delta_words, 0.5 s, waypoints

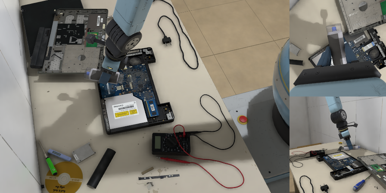R -136 881 693, -33 94 6, 18 0 98, 43. Camera 994, 0 83 56, 100 0 0

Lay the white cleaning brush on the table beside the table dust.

R left 103 down 13 near 88 ccw 4 close 5
